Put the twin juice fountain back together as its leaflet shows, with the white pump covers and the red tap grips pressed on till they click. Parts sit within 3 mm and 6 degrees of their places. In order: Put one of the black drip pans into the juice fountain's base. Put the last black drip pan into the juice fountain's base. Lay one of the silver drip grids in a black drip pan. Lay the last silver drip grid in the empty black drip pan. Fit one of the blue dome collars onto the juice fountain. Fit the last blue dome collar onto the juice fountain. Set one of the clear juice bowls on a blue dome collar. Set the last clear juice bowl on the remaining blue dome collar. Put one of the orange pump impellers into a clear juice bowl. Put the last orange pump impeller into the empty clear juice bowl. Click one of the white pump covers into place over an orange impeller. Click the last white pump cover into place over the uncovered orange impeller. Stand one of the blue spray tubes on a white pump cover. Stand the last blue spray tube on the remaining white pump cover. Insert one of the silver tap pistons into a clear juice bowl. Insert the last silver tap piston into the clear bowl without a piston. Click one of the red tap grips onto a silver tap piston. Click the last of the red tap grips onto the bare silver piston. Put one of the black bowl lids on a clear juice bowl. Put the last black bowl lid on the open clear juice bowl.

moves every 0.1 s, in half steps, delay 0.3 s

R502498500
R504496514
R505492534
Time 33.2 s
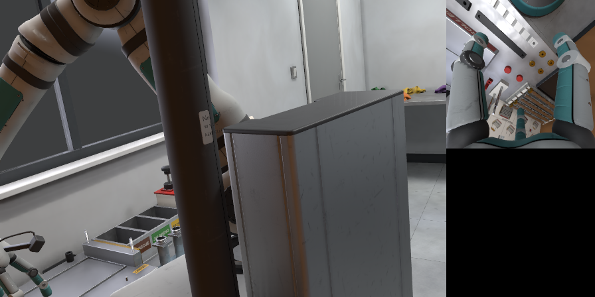C512 R383593417500600500429500430158t500410647i585472647m553573647r447573647l415472647e463467411

R506488562500498500500
R506484590
R507482610500498500500
R509480618500498500500
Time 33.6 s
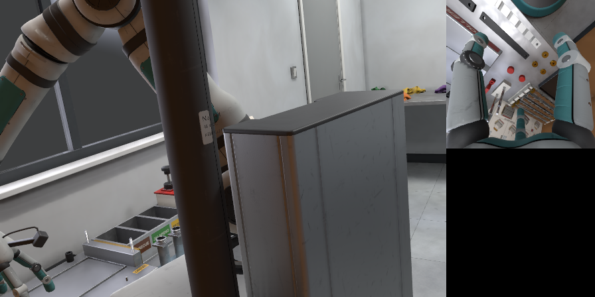C512 R383592422500600500429500430158t500410647i585472647m553573647r447573647l415472647e464467412

R509480620502496500500
R509480618
R509480618502498500500
R507480620500498502500
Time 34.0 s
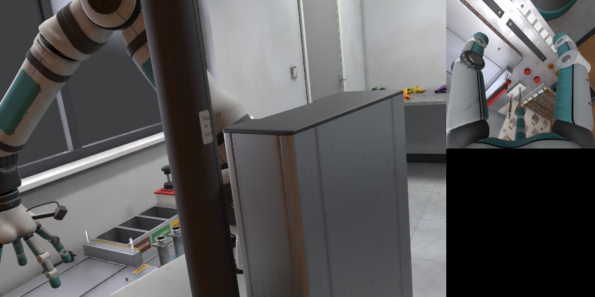C512 R385588446500600499430500428158t500410647i585472647m553573647r447573647l415472647e464468419

R507480620500496502500
R509480620
R509480618502498500500
R509480618502498500500
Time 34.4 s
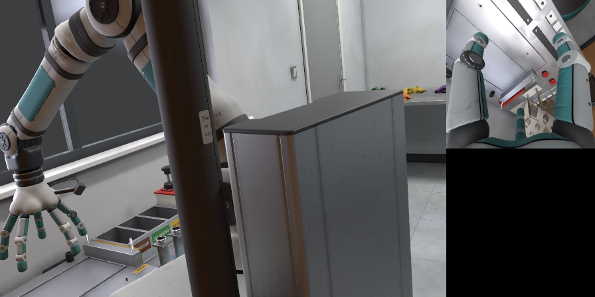C512 R386584472500600499432499427158t500410647i585472647m553573647r447573647l415472647e463470428

R509480620502498500500
R509480620502496500500
R509480618
R509480618502498500500
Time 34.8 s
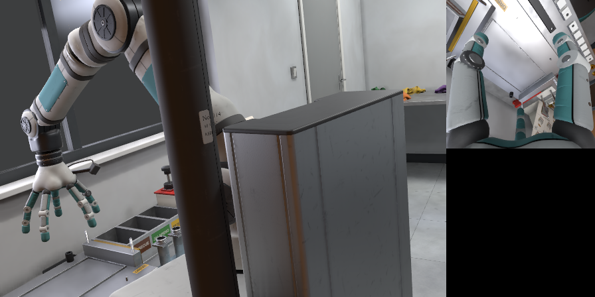C512 R387580498500600499434499425158t500410647i585472647m553573647r447573647l415472647e461475439

R509480616502498500500
R509482608
R506486588500498502500
R506490562
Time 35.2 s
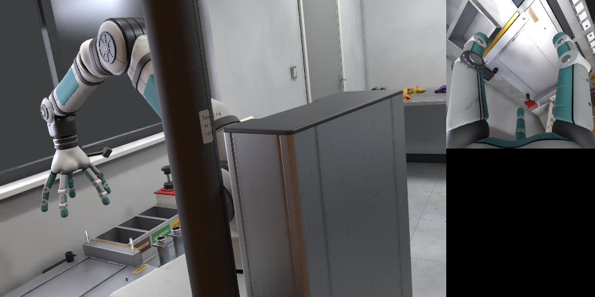C512 R388576524500600500435500424158t500410647i585472647m553573647r447573647l415472647e457484452

R505492534
R502494512502500500500
hold
hold
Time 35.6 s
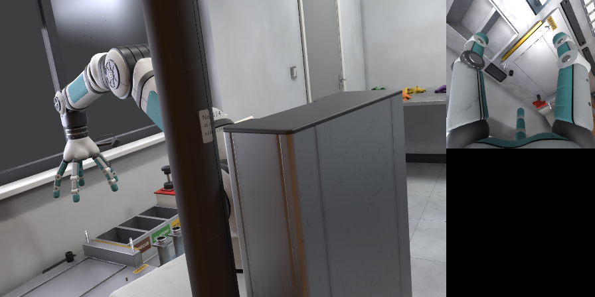C512 R389574542500600499436499423158t500410647i585472647m553573647r447573647l415472647e455496464

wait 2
R504498498
hold
R504496498
hold
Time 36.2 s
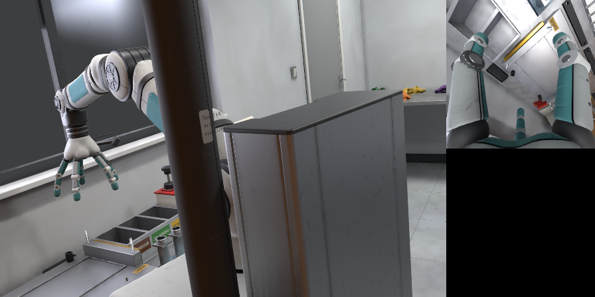C512 R389574542500600500436500423158t500410647i585472647m553573647r447573647l415472647e454497465

hold
hold
B500498500
B501494501
